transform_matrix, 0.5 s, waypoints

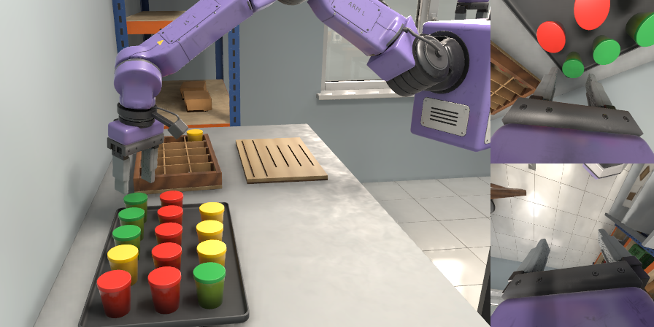R 383 -398 301, 0 0 -100, 0 100 0, 94. L 280 758 92, 16 6 -99, -38 92 0, 56. Base. Camera -525 1014 425, 79 -50 -35, -53 -85 -1
right matrix: -1.000 -0.001 0.000 0.383 -0.001 1.000 0.000 -0.398 0.000 0.000 -1.000 0.301; gripper: 0.094
left matrix: -0.910 -0.384 0.158 0.280 -0.379 0.923 0.062 0.758 -0.170 -0.003 -0.985 0.092; gripper: 0.056
base: 0.000 0.000 0.000

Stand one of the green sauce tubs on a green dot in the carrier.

right matrix: -1.000 -0.001 0.001 0.383 -0.001 1.000 0.000 -0.398 -0.001 0.000 -1.000 0.301
left matrix: -0.909 -0.384 0.162 0.281 -0.378 0.923 0.070 0.759 -0.177 0.003 -0.984 0.054
